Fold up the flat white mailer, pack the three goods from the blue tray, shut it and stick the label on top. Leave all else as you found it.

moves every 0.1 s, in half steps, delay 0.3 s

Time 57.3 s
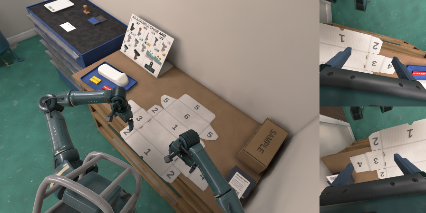C553 R537716333500600500429500570110e569671266 L466720386501600500428500569110e392679381

hold
R500496500 L500496500
R500484500e500484500 L500484500e500484500
R500470500e500468500 L500470500e500468500
R500458500e500458500 L500458500e500458500
R500448500e497454500 L500448500e501456498
R500452500e497458500 L500452500e501458498
R498462499e500464500 L500462500e500464500
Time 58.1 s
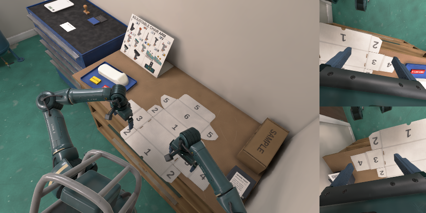C553 R537711333500600500429500570110e569667266 L466715386501600500428500569110e392675381

R500466500e502464501 L500466500e500464500
R500460500e500460500 L500462500e500462500
R500460500e500462500 L500460500e500462500
R500464500e500464500 L500462500e500462500
R500466500e502464501 L500466500e500464500
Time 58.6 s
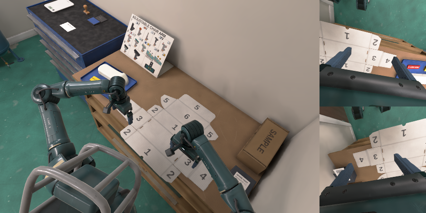C553 R537699333500600500429500570110e569656266 L466703386501600500428500569110e392664381

R500464500e500462500 L500464500e500462500
R500466500e500462500 L500466500e500464500
R500476500e503468500 L500476500e499466502
R500488500e503482500 L500490500
hold
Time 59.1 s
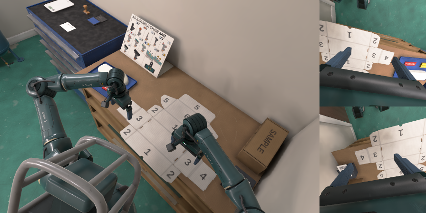C553 R536689333500600500429500570110e569645266 L466693386501600500428500569110e393653381

hold
hold
R500498500
hold
B500502500
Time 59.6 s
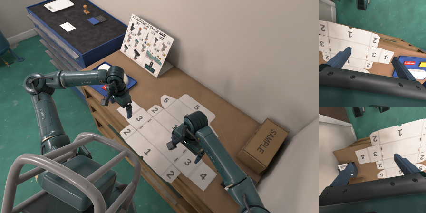C553 R537686333500600500429500570110e569641266 L466691386500600500428500569110e392649381

B501507500
B502512500
B503517500
B504521500
B504525500
B504528499
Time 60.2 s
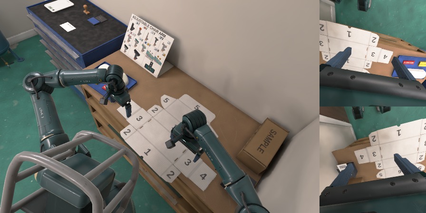C553 R535686335500600500429500570110e568641268 L465691388501600501428500569110e391649383

B505531499
B506533500
B506535500
B506536500
B506537499
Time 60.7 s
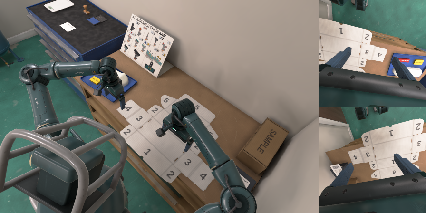C553 R527686346500600500429500570110e559641279 L457691399501600501428500570110e382649395

B506537499
B506536500
B505534500
B505532500
B505529500
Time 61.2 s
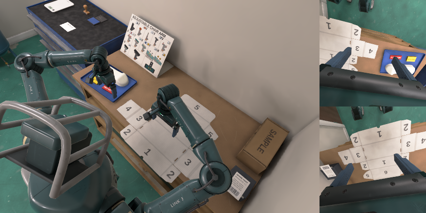C553 R515686362500600500429500570110e547641295 L445691416501600500428500570110e371649411

B505526500
B504522499
B503518499
B502514500
B501509500
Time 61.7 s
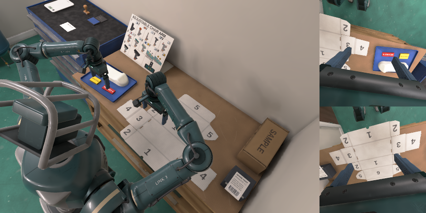C553 R504686376500600500429500570110e537641309 L435691430501600500428500570110e360649425

B500504500
hold
hold
hold
hold
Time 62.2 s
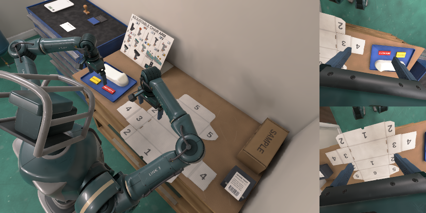C553 R500686382500600500429500571110e533641315 L431691435501600500428500570110e356649430

R526518489504514501491 L513516502500472500500
R551538475510530500481 L528532503500446500497
R564546471512536501500 L534538505500436500500
R561544471510534500484 L532536507500436500500e528488506
R559542471510534500500 L531536505500436500500e531486505
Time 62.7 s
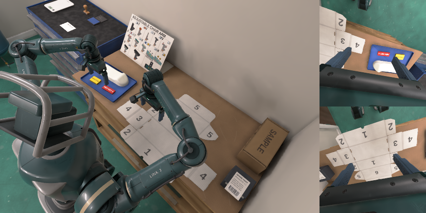C553 R504689380500600502434498575102e534642312 L432693435501600500419500559110e357649431

R560542473510534500490 L532536504500436500497e532488507
R561544471510534500500 L532538504500436500500
R561544471511534498490 L531538505500436500500
R560542473513534500500 L531536505500436500500e533510512
R560542473512534501490 L531536505500434500497e533512512
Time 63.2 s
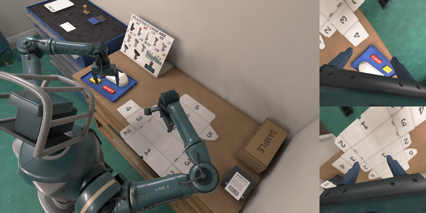C553 R521701372502599512463490592072e542650296 L442703437500600500400500502104e366646433

R561542471510534500500 L532536504501436498500
R561544471510536500490 L532536507501436498500
R561542471510536500500e500520450 L534536505499436494500
R561542471510534500490 L534536505500436490497
R561542471511534498500 L534536505501438486500e508524509
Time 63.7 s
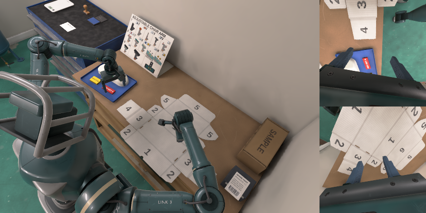C553 R538713364508597521494479598049e546658280 L451713438500600500417500444101e375647436

R561544471511534498490 L535536506500438483500
R561542471510534500500 L535536506500438480500
R564540471510534500490 L535534506502438481496
R563542469513534500500 L535534506502438481500
R563544469513534500492 L534534508500438480500
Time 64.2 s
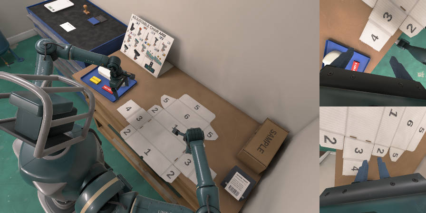C553 R555725356516595527526470592025e545665267 L460723440512599502464507407098e380651438

R561544471510534500500 L533534509500438480500e514524508
R561546475510532500493 L533534509502440481500e518530509
R556552482508528499500 L534534508503438480500e528522506
R550560490506522499500 L534536511500438480496e535516503
R539566504504514501500 L536550515500442480500
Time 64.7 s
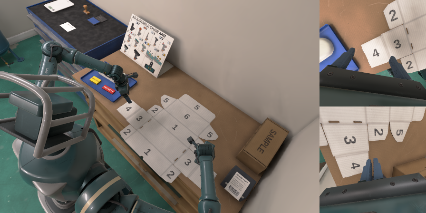C553 R572737348525592530553461575002e543671259 L470733442525596514522508403094e384656439

R530568517503506500500 L539570521500446483500
R523560520 L535584526500466490500
R515548516e508512533 L531588528501486496500e548550499
R510536513e506506529 L522572524e541536495
R508524509 L515548516e525526496
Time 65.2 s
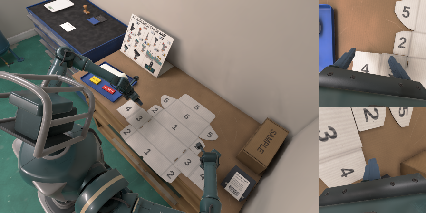C553 R583754348529591530563458565000e545676264 L480748446529591529569501428090e395663441

R503512502 L506524509
hold
hold
hold
R502502501
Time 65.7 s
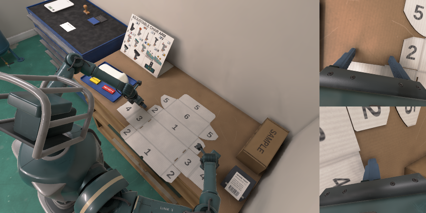C553 R585761350530590530563457565000e546679270 L484760450530590530571499429089e403672440

hold
R503504502 L504514505
R505504504
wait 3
R502506501
R502510501
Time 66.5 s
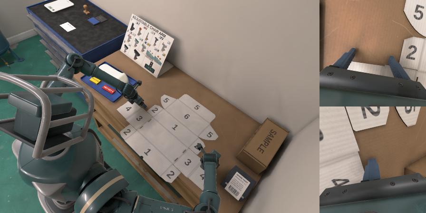C553 R586761350530590530563457565000e546679271 L484760450530591529571499429089e403672440

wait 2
R478506479492500507500 L482508481495498506500
R456504455486500515500 L458502459488498513500
R446506442481500518500 L441502441483498520500
R447506443477500520500 L440502443479498522500e483486502
R457506458480500520500 L456502455480500520500e492490501
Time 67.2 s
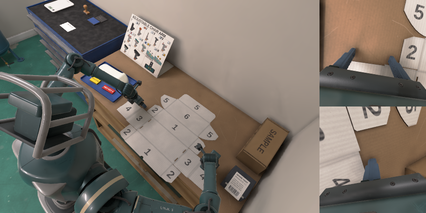C553 R585762349529591529564459565000e546679269 L483760450529591529571499430090e403672440

R468504469486500515500 L467502468485500516500e494494501
R480504480491500508500 L482502481491500508500e498496499
Re498502499 Le501494498
hold
hold
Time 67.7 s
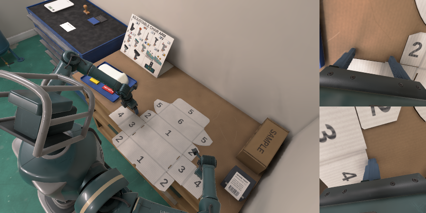C553 R573762337514598514569480570000e545676264 L471760437513598514572500430090e399669441

hold
hold
R487466488517504520510 L518468486
R467434473534506538515 L535442469499500502500
R447446458542506544500 L548452449498500503500
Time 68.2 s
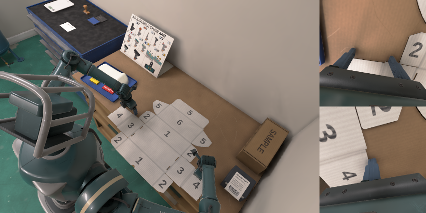C553 R572762336512598513569482571000e545676264 L470760436512598512572500430090e399669441

R429480445544508545514 L556482435496500505500
R422500437544508545500 L561498428496500505500
R420504433544508545507 L561500425496498505500
R420506433543508547500 L559500424495498504500
R422510434541508545504 L561500425495500504500
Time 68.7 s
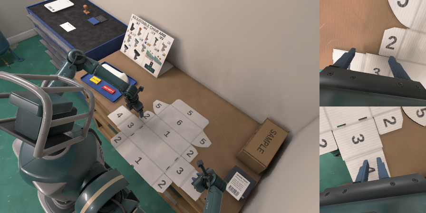C553 R558753325481588543578487561022e536677243 L481752424510599510572500430090e409665438

R426522442544508545500 L561500425495500504500e573504459
R430536453544508545500 L561500425
R436548462544508545500 L562500427498500503500
R437556471542508544500 L561502428495500504500
R434556491540508540500e539586571 L559502427495500504500
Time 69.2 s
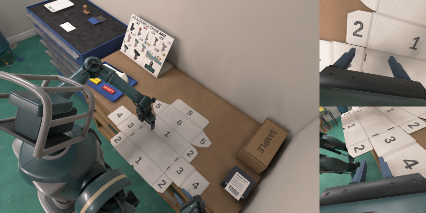C553 R537757308455550574586500552033e524676229 L498751403506600506572500431090e430668429

R425546517535508536503e516600559 L561502425495500504500
R419526552524506525500e498578533 L561506425495500504500
R425508581512502514500 L556514432498500503500
R433498587507500508500 L536534455499500502500
R445498574504500505500 L517548480
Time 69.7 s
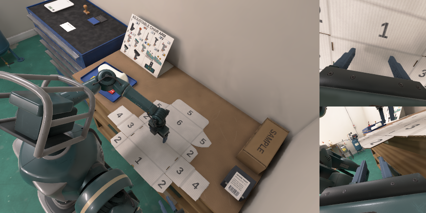C553 R517771306451502587586515548033e533694244 L515752382501600501573500431090e448672414

R468498543 L505536496
R490500513
hold
hold
R500500500
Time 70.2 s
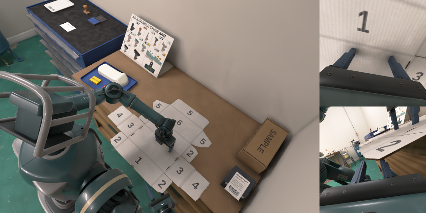C553 R503771323452495587586517548036e533703249 L521760374500600500573500431090e456681401

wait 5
R498498499
hold
hold
hold
R498472499495498494500 L500508500
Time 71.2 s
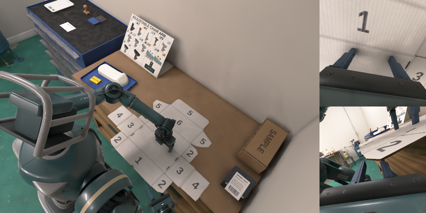C553 R503770323452495587586517548036e533703249 L521760374500600500573500431090e456681401

R498444496487494488500 L500516500
R500434497484492485500 L500520500
R504436501482490484500 L500524500
R512438511483488482500
R520440520486486482500
R530448530487486480500
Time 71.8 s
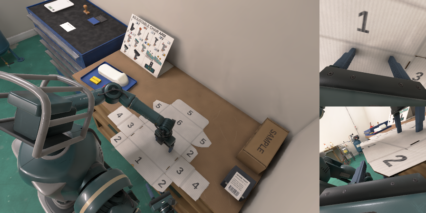C553 R503761323449506586585515550037e532691241 L521760374501600500573500431089e456681401

R537456540487484480500
R543464547489482482500
R547472550490482480500
R551482553490484480500 L498532499
R552490554490486483500
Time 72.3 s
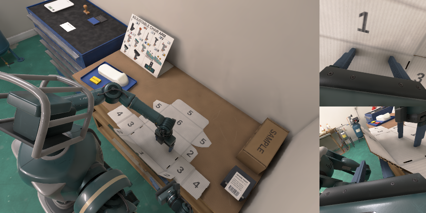C553 R509747327442529576581509559036e529679234 L521759374500600500573500431089e456681401

R555494556494488485500
R557498557497490488500e534510558
R557500557497492490500e533504562 L497524498500500503500
R550502550499494492500
R515504514505498494500
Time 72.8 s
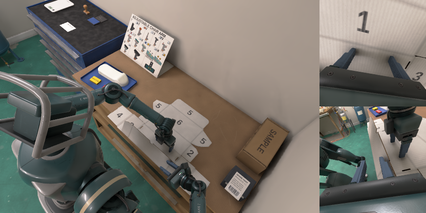C553 R521743340437545563572503570036e535682243 L522760374501600500573499431089e456681401

R481504476514500495496
R462506457516500495500
R461508456516500495491
R461510456515500496500
R464512461515498496500
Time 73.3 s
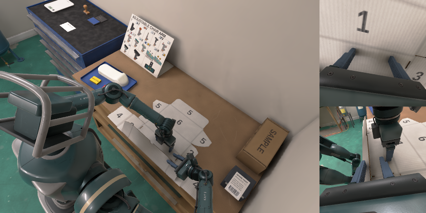C553 R527742346438548562568495573035e539682249 L522760374501600500573499431090e456681401

R478508476
R493504492503500500500
hold
R502502501499500502474
hold
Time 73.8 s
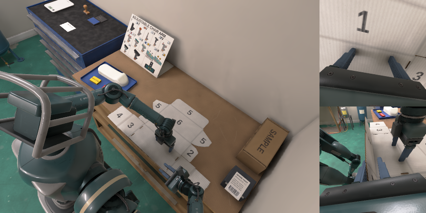C553 R517744336439542567567483572026e533680239 L522760374501600500573499431090e456681401

R504500501500500500500
hold
hold
hold
hold
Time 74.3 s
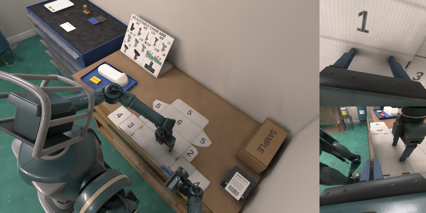C553 R517744335439542567567483572003e532680238 L522760374501600500573499431090e456681401

hold
L485482514494500498495
L473442533489500494489
L465420554482498487500
L452426564476498485491
L446434572474500485500
L448434573475500484494
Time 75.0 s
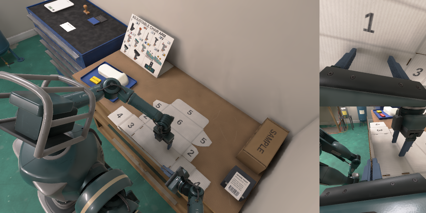C553 R518744336439542567567483572002e532680238 L519755377503600496573496431081e452677408

L448434573475500484500
R500498500 L448438573475500484495
R501484498498498506500 L451458573469498482500
R504468498497496510500 L455476574462498477496
R506462499498496513500 L455486577459498475500
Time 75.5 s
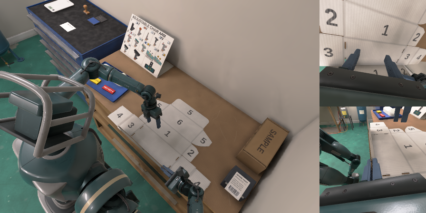C553 R518744336439542568568482572002e532680238 L505735397518595474570469436066e424671433

R506460499496498515500 L454486578460498473496
R506458499496498515500 L455484577462500474500
R506458499498496513500 L459486575462500474497
R507460500498496513500 L472500564457500473500
R507460500498496513500 L489520552456498472500
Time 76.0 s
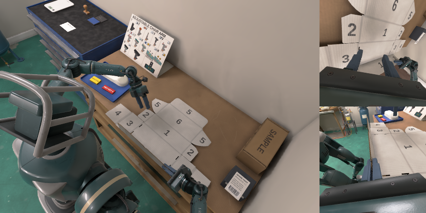C553 R519736335435538565567490573002e532679237 L492727418538574445560435454053e396681441

R507460498498496513500 L515548531459498472500
R507462498498496513500 L535564506465500474500
R504476498 L544554475478500483500
R500492500 L542530454492500494494
L538518446
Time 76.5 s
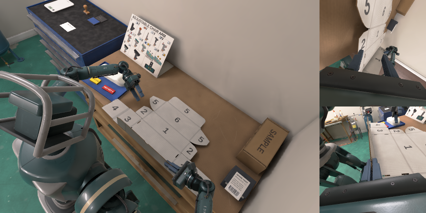C553 R521725335428532562566501575002e532678237 L487730434554536424540409485050e394696438

R500500500502500504500 L538516446502498501495
L538518446
L535516449502500501460
L521510468
L507504490500500500500
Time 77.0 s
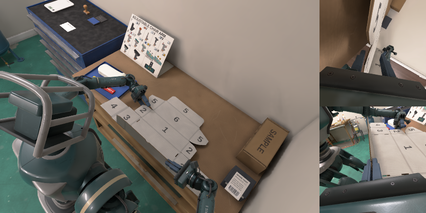C553 R521722335427530561565504576002e532678238 L498739423556524421533406495040e403706433

hold
hold
hold
hold
R499500502498498496500
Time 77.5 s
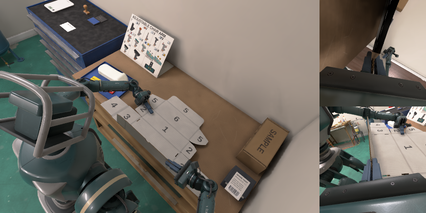C553 R521722335427529562565504576002e532678238 L503741416556524421533406495006e405708432

hold
hold
hold
R497512500499500494500 L504504501513504492500e502488504
R493524500500500490500 L507506500521506478500
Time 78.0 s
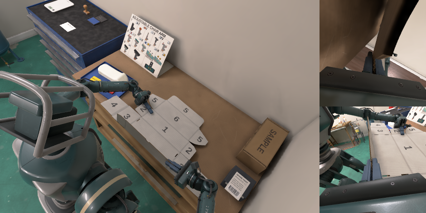C553 R521722335426528562565504576002e532678238 L503741416557521421531405497004e405708431

R493526500500502490500 L509506502526506472500
R496526499500502490500 L507506500526506472500
R494526501500502490500 L507506500526506472500
R493526500502502491500 L504508498527506473500
R494524501502502491500 L504506498529506471500
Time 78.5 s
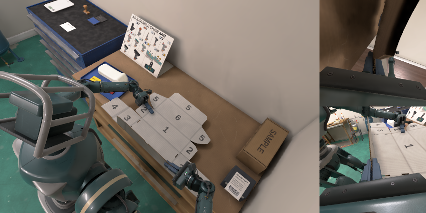C553 R520726335429531563566500575002e532678237 L504741416558520421514402485004e406709431

R494524501502502491500 L504506498529506471500
R494524501502502491500 L502506497526506472500
R494524501503502492500 L501506496526506472500
R496524502503502492500 L499508494527506470500
R495524504502502491500 L499508494527506470500
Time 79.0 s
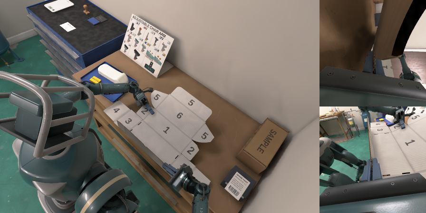C553 R518733335433536565567493574002e532679237 L505742416560519423485407466003e406712430

R495524504502502491500 L499510494526506472500
R495524504503502492500 L498512493526508472500
R496524505503502492500 L496514492526508472500
R496522505503504492511 L496512492524508471500
R496514502505502494500 L493506490524506475500
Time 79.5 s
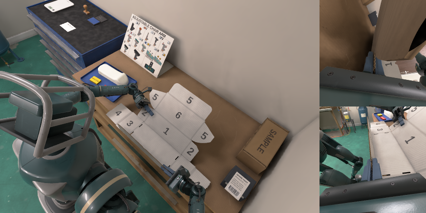C553 R517740335437540567568486572002e531680237 L505744415562516423458424451002e405715428

R497504500505500496522 L490498487523504480500
R497502498504500495500 L488494489524502481500
R498502496504500495518 L488494489524502481500
R498502496505500496500 L488496489523502482500
R502498494505500496500 L488494489523502482500
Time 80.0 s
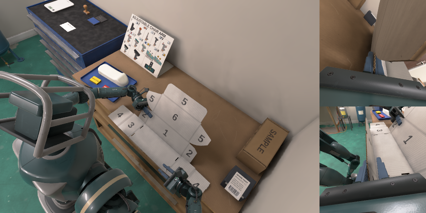C553 R516744335441541569568480570026e532680237 L503744413563516424441447439002e402718427

R516488475504500495500 L487498488523502482500
R533476452504500495500 L487500488523502482500
R540470443505500496500 L487502488523502482500
R540470443505500496500 L487502488524502481500
R537472443505500496500e471482469 L487502488523500482500
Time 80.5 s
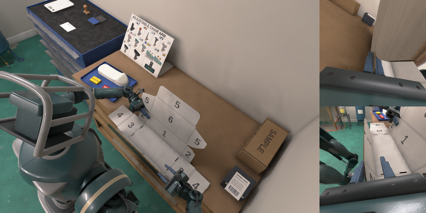C553 R518743331442541571567474570040e530679235 L501743410566519428433471431002e394719427

R537474447504500495500e470488473 L487504488522500484500e476498502
R522482467 L492504491514502491500
L497502498507502498500
R500502500
hold
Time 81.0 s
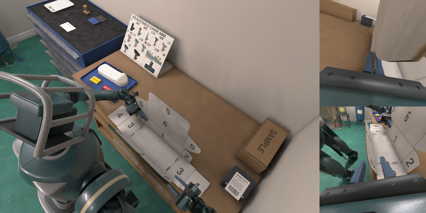C553 R529735316445541573566469568040e521673226 L497743406570520432431496428002e387721426

R506502505499502502497
R531512525495508506500 L500504500
R558524546490516513495
R570530557488518516500 L500506500
R571530558486520515497
